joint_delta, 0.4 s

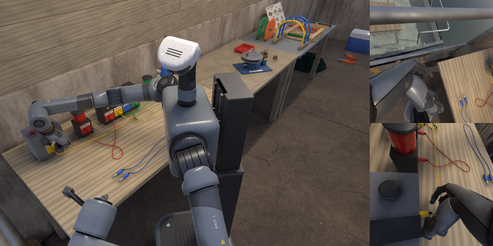R joints 60 38 -40 55 -126 105 15, 660 -246 66, 50 -11 -86, -86 -13 -49, 23, tips 21 17 107, 26 70 109, 6 44 75, -13 40 68. L joints -13 60 35 123 -83 100 -99, 363 266 241, -12 -84 -52, -57 -37 73, 48, tips 17 -2 124, 28 -90 125, 6 -44 75, -13 -40 66. Torso joints 627. Base. Camera 170 715 898, -12 -78 -61, -99 15 0

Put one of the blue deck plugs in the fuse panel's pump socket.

R532586388742601534709523t496486516i501518515m500500500r500500499 L501501500499501501501501t500499500i500500500m500500500r500500500 T499 B500500500
